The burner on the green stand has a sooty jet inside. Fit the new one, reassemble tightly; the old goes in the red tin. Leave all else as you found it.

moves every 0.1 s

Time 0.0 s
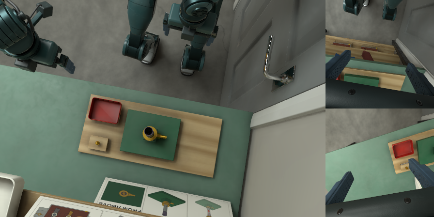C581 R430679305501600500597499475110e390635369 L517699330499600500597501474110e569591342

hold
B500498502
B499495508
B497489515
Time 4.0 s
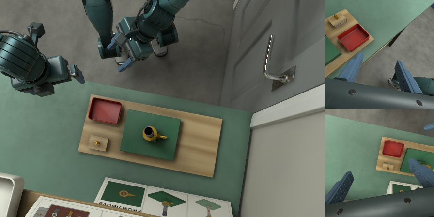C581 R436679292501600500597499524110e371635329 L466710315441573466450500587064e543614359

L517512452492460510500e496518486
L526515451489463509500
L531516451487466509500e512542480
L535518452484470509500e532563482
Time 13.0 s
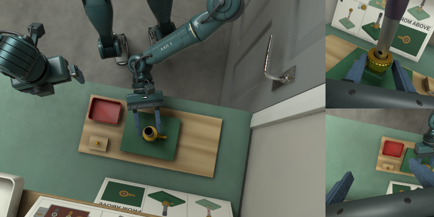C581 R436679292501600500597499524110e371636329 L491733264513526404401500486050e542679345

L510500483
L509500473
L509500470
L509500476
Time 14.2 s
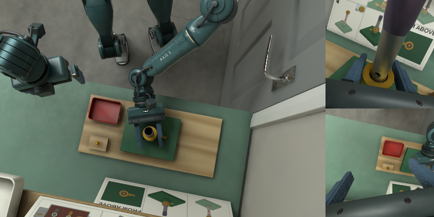C581 R436679292501600500597499524110e371636329 L492733254514526405401500486051e537680344

L493500529
L494500527
L501500519
L509500507
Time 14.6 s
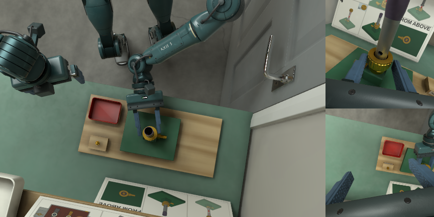C581 R436679292501600500597499524110e371636329 L491733264513526404401500486050e541679345

L511500491
L508500478
L509499471
L508499471
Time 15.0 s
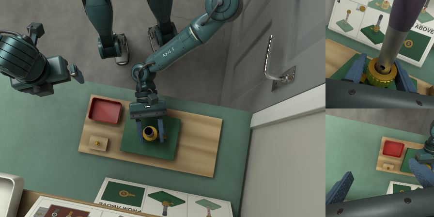C581 R436679292501600500597499524110e371636329 L493733257512526404401500488051e540679345

L501500481
L493500493
L490500509
L492499522e505496500
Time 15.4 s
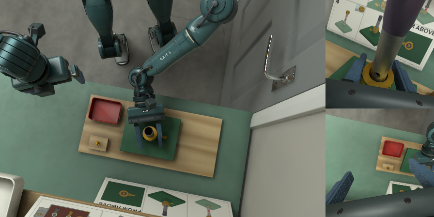C581 R436679292501600500597499524110e371636329 L492733254514526405401500486051e537680344

L493499528
L494500528
L501500519500500500500
L509500507
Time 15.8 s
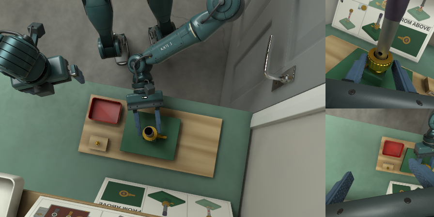C581 R436679292501600500597499524110e371636329 L492732264513526404401500486050e541679345

L511500491
L508500478
L509500471
L508500472
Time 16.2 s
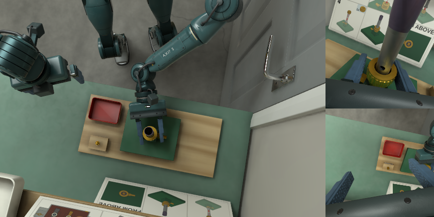C581 R436679292501600500597499524110e371636329 L493732256512526404401500487051e540679345

L500500481
L493499493
L490500509
L493500522e505496500
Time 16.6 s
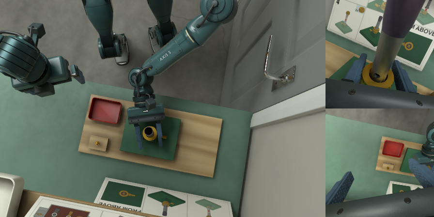C581 R436679292501600500597499524110e371636329 L492732255514526405401500485051e537680344

L493500529
L494500528
L501500518
L509500507
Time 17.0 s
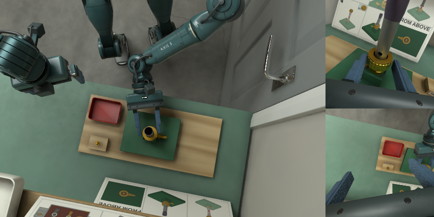C581 R436679292501600500597499524110e371636329 L492732264513526404401500486050e541678345

L511500491
L508500478
L509499471
L508499471
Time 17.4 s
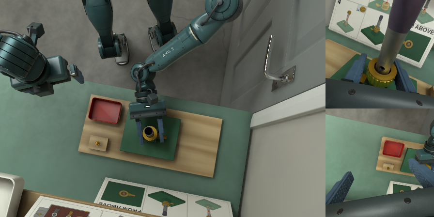C581 R436679292501600500597499524110e371636329 L493732256513526404401500487051e540679345

L501500481
L493500493
L490500509
L492499522e505496500
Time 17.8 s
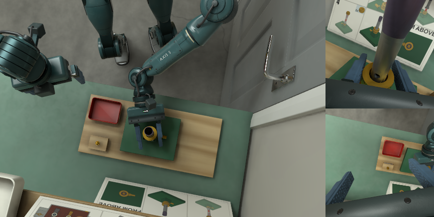C581 R436679292501600500597499524110e371636329 L492732255514526405401500486051e537680344

L492500529e509495501
L493500528
L494500518
hold
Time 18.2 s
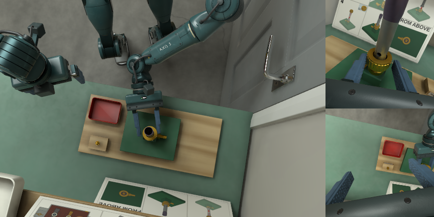C581 R436679292501600500597499524110e371636329 L491732264514526404401500485051e540678345

hold
hold
L503500502
L510501501
L511500491
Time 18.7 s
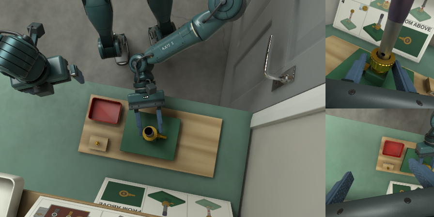C581 R436679292501600500597499524110e371636329 L492732264513526404401500487051e542678345

L508500479
L509500472
L508500473
L500500482
